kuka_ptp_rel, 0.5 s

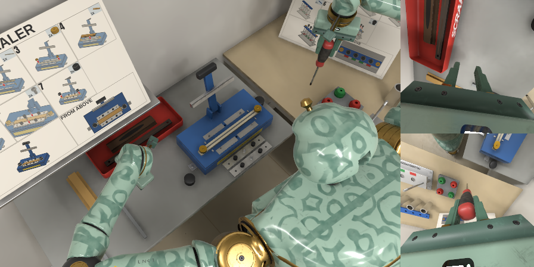R joints 154 61 -115 110 -106 129 -128, 409 -316 285, 0 0 -100, 78 63 0, 29. L joints 117 70 -111 125 -130 88 -46, 467 316 71, 28 3 -96, -94 -20 -28, 36. Torso joints 266. Base. Camera 1 392 1096, 41 -27 -87, -55 -83 1

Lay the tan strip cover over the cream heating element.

R: GRIP(0.4)
L: PTP_REL {A1 -7.84, A2 10.56, A3 5.24, A4 -5.76, A5 -1.94, A6 -8.69, A7 34.65}
